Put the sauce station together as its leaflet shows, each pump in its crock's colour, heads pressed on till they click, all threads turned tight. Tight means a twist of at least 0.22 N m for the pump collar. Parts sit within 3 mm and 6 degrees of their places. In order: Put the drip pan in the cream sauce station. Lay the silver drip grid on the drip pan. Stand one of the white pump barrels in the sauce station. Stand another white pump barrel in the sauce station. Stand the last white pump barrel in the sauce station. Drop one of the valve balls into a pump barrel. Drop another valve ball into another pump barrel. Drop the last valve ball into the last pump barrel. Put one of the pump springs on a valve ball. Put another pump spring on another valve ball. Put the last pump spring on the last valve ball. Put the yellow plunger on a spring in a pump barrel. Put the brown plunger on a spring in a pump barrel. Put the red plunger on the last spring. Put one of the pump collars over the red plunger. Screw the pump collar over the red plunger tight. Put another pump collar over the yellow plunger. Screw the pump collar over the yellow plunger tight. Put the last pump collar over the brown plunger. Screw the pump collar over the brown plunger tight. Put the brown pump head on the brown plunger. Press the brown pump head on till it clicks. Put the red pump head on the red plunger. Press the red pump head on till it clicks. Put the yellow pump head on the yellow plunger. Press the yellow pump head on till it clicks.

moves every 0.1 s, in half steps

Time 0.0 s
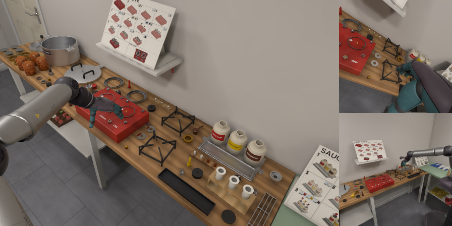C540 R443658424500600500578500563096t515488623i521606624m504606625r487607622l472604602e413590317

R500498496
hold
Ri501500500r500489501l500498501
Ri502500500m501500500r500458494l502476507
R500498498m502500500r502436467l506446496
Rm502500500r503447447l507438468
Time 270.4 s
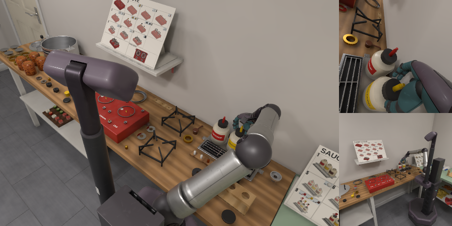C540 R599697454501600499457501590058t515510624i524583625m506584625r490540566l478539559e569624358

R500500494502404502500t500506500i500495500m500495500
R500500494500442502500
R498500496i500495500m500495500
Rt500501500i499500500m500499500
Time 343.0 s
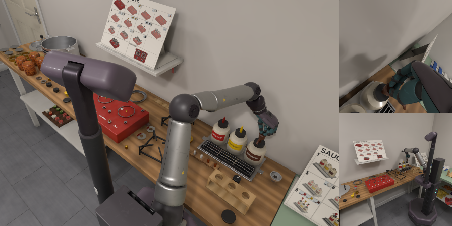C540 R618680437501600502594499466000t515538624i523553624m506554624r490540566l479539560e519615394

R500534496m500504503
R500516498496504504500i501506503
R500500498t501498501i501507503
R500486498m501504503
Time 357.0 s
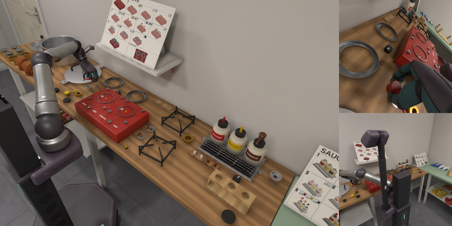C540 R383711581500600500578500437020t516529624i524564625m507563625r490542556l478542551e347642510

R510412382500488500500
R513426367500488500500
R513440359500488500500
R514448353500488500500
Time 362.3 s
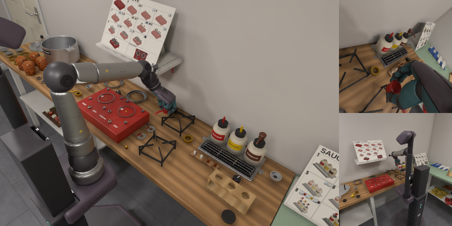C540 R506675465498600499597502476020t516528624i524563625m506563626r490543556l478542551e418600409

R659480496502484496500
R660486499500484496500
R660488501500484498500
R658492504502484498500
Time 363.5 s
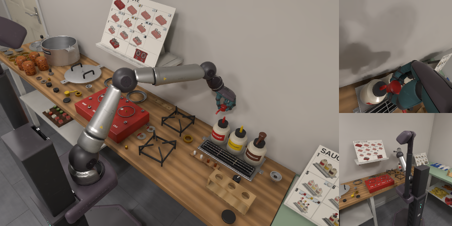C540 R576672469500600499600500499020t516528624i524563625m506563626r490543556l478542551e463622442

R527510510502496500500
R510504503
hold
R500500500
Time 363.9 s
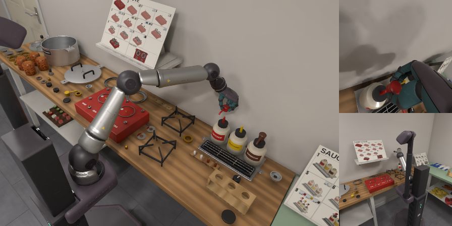C540 R579674471500600500600500501020t516528624i524563625m506563626r490543556l478542551e467624442

hold
R498500500502498498500
R500510494502496496500
R503520490504494494500
R503534488502494494500
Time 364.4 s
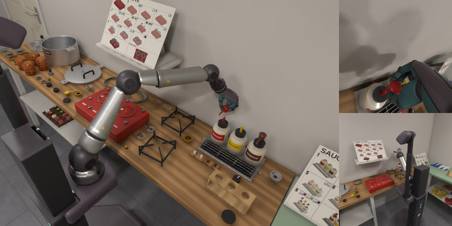C540 R580675471501600501600499502020t516528624i524563625m506563626r490543556l478542551e466624442

R503540492
R500538496
R498532500
R498524498
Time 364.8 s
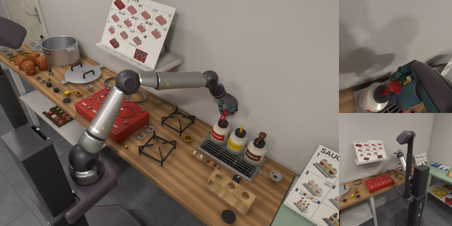C540 R580681470503600502600497504020t516528624i524563625m506563626r490543556l478542551e466623442

R498518498
R498514498
R498512498
R498510500
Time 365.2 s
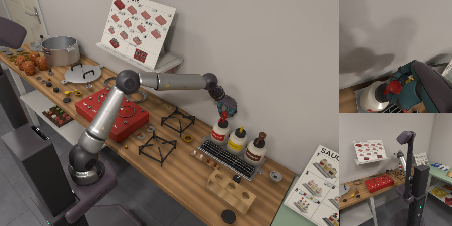C540 R580684470503600501600497504020t516528624i524563625m506563626r490543556l478542551e466624442

R498510500
R500510500
hold
hold
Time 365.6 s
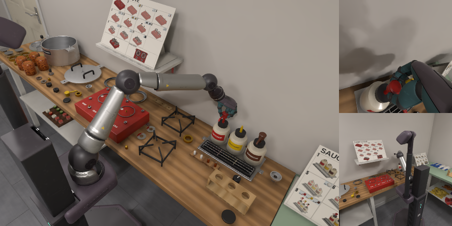C540 R580684470503600502600497504020t516528624i524563625m506562625r490543556l478542551e466624442

hold
R498508498
hold
hold
R498512498502500500500
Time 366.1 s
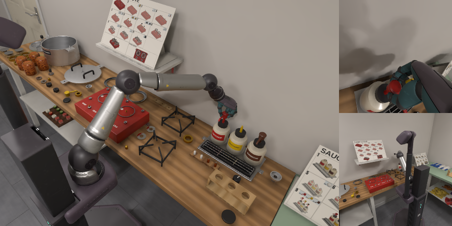C540 R580684470503600502600497504020t516529624i524563625m506562625r490543556l478542551e466624442

R498518498
hold
R498518498t501522493m500490497
R498512498
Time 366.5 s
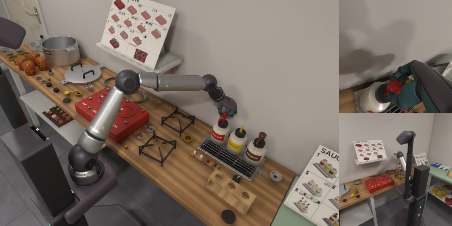C540 R580685470504600502600496504019t516528624i524563625m506562625r490543556l478542551e466624442

R498504498t500517495i499492498m500493498
R498502498t500506499i499497499m500497499
Rt500499500i500501500m500501500
Rt500497500i500504500m500503500
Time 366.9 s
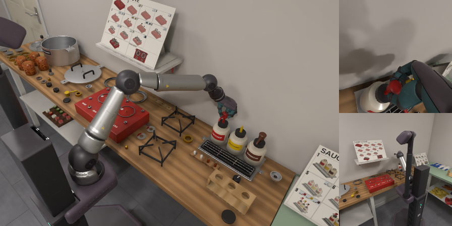C540 R580685470504600502600496504021t515527624i524564625m506563625r490543556l478542551e466624442

Rt501495500i500505500m500505500
Rt500490500i499512500m500512500r500498504l500498504
R498496498t500492500i499509500r500499503l500499503
R498480498498500504500t499496500m500507500r500498507l501498506
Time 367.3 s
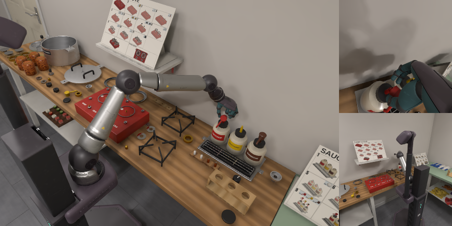C540 R580685470503600502600497504040t516519624i524574625m506574626r490542559l478540553e466624442

R498464498496500506500i500501500r500500504l500500503
R500454498496500506500r500500504l500500503
R500458498m500499500r500500502l500500502
R500470498r500500502
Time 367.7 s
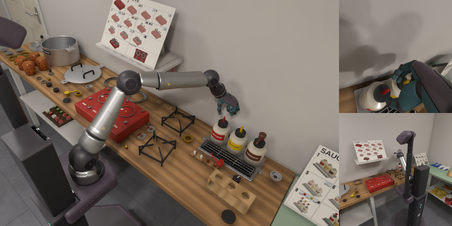C540 R580681470501600500600499504042t515518624i524575625m506575626r490541563l478540557e467624442

Rt500505500i500495500m500494500r500499503l501499502
R498492498
Rt500505500i500495500m500494500
Rt500504500i500495500m500494500
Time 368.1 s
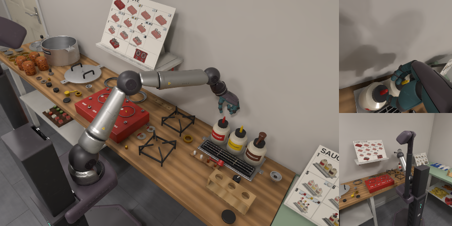C540 R580678470500600500600500504032t515523624i524570625m506570626r490540566l479539559e467624441

Rt500504500i500495500m500494500
Rt500504500i500495500m500494500
Rt500505500i500495500m500494500
Rt500505500i500495500m500494500
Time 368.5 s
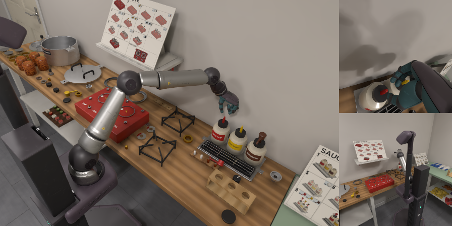C540 R580678470500600500600500504021t515527625i524564625m506562626r490540566l479539559e467624441

Rt500505500i500495500m500494500
Rt500505500i500494500
Rt500505500i500494500
Rt500505500i500496500
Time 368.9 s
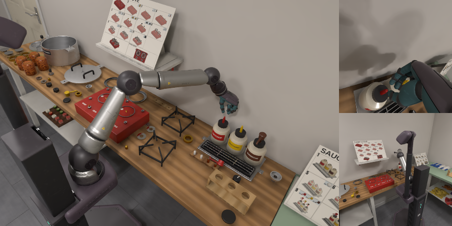C540 R580678470500600500600500504009t515533625i524558626m506557626r490540566l479539559e467624441

R496500500t500502499m500498499
Rt500509497i499495498m500495498r500500498l500500499
Rt499502500i500500499m500499500r499500500l500500501
Ri500501500m500501500
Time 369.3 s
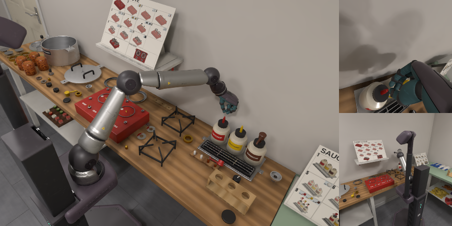C540 R580678470500600500600500504000t515540623i523553624m506553624r490540565l479539559e467624441

Rr500500501l500500501
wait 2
Rt500498500i500502501
Rt500488502i500514503m499494494
Rt500471503i499531503m499485476
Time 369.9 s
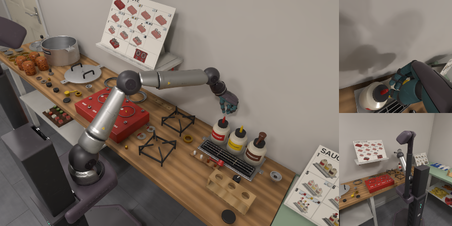C540 R580678470500600500600500504005t515537624i524557626m506555625r490540566l478539560e467624441

Rt501461501i494541499m500486459
Rt501462497i494536496m501495459
Rt501475495i495521495m501501475
Ri496508497
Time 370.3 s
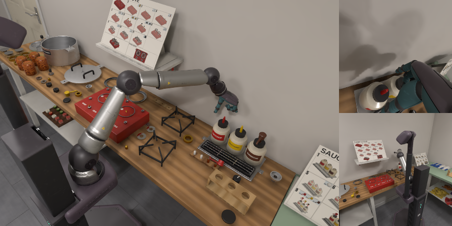C540 R580678470500600500600500504065t515493625i518603625m506542578r490540566l478539560e467624441

Rm500501496
Ri498503499
R498498498t500505501i499497500
R497488490502502500500t499518502i499488501
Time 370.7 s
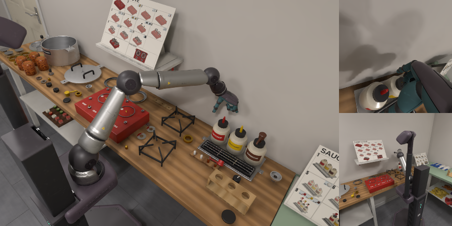C540 R580678470500600500600500504069t516489623i516603625m506543574r490540566l478539560e467624441

R495476478502506500500i499487501
R492478443506516500500t500514501i500488500
R488488407508526501500t500499500i500501500
R484512377512536499500t500487499i500512499e469468480
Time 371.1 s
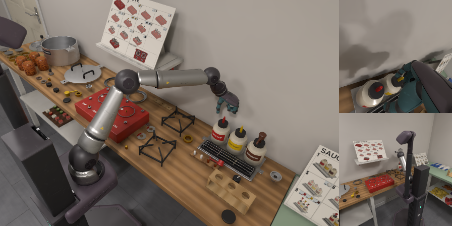C540 R579676465500600502600500500045t515506625i515588626m506543574r490540566l478539560e465621439

R481532360512540499500t500493500i500507500
R479558362512542499500t500510500i500490500
R480576370512542497500t500512500i500488500
R482598385512542497500t500510500i500490500
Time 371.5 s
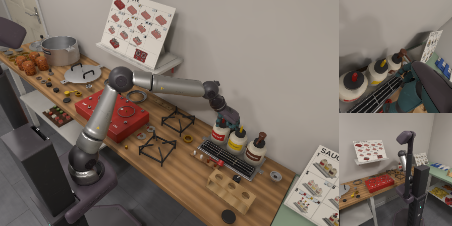C540 R577683443502600509597500476044t515507625i515587626m506543574r490540566l478539560e461617436

R484614401512542495500t500508499i500491499
R487628421512542495500t500510500i500489500
R488636441512542495500t500510500
R491624461510538495500t500503500r500500499
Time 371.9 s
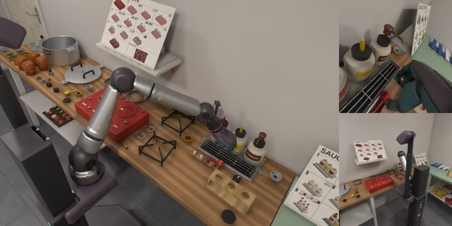C540 R575699430507599515590500457031t515515625i515577625m506543574r490540566l478539560e463619438

R493604478506530494500t500499500r500499500
R495570488504520496500t500503499i500494499r500500499
Rt501513498i502486497m500500497r500500498l501500498
Rt500502500i500498500m500501500r500501500l501500500
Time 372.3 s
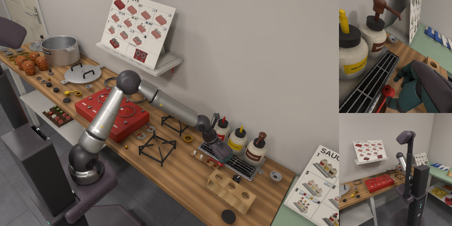C540 R575715427512598517582500443021t515521624i515570625m506543573r490540565l479539559e466625444

Ri500505501m500500501r500500501
Rl500500501
Rm500500501
R500500500
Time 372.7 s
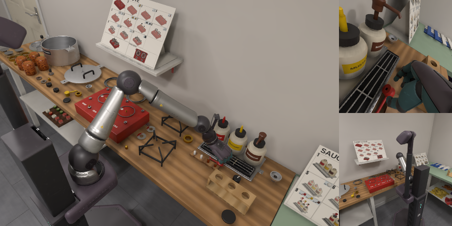C540 R575716426512598517582500442025t515519624i515574626m506543574r490540566l479539560e466625444

R500506500
R502516500500502500500
R502526502
R504532502
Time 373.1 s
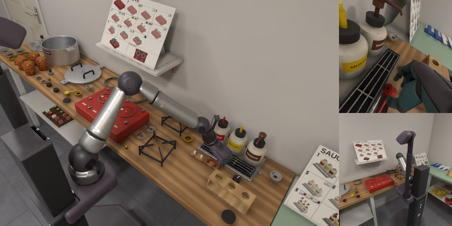C540 R575719427512598517581500442025t515519624i515575626m506543574r490540566l479539560e467627445

R504530504
R502528502
R502520502
R500514502t500505500i499496500
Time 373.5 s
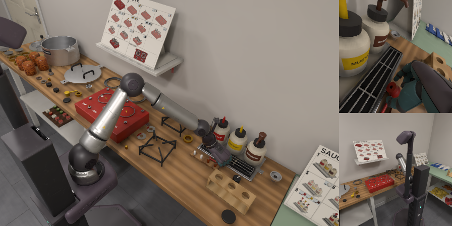C540 R576723427512598517581500442025t515519624i515575626m506543574r490540566l479539560e469629446

Rt500506500i499494500
Rt500506500i500494500
Rt500505500i500493500
Rt500504500i500493500
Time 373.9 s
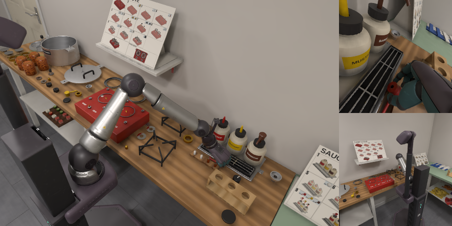C540 R576724428512598517581500442016t515526624i515568626m506543574r490540566l479539560e470630446

Rt500504500i500493500
Rt500501499i500496499
Rt501508498i502491497m500500498r500500499l500500499
Rt501515496i502485495m500500497r500500497l500500497
